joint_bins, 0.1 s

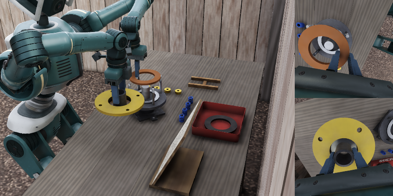R joints 136 33 -119 115 -55 76 -113, 371 -118 223, 0 0 -100, -1 100 0, 46. L joints 116 46 -100 131 -71 85 -7, 318 142 177, 0 0 -100, -100 0 0, 24. Torso joints 382. Base. Camera 861 -1167 898, -30 81 -51, 94 33 -3

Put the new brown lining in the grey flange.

128 128 128 128 128 128 128 84 126 128 127 129 126 127 129 34 128 128 128 128
